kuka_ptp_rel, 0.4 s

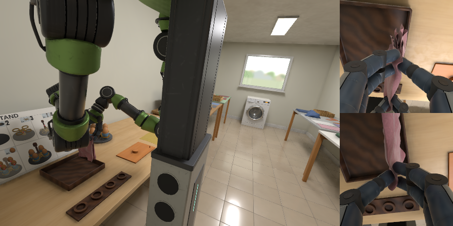R joints -13 -10 128 36 -95 115, 403 -86 1000, 14 0 -99, -8 -100 -1, 0, tips 0 -10 146, 12 4 147, -12 4 147. L joints -27 22 88 38 -94 129, 505 -85 999, -14 0 -99, 1 -100 0, 0, tips 0 8 145, 12 -4 147, -12 -5 147. Torso joints 728. Base. Camera -245 466 1381, 37 -89 -26, -90 -41 11

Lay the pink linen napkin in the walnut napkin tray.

R: PTP_REL {A1 -0.59, A2 -1.69, A3 -3.00, A4 -1.18, A5 4.24, A6 -1.96}
L: PTP_REL {A1 0.03, A2 -1.00, A3 -3.01, A4 0.57, A5 3.15, A6 -2.98}
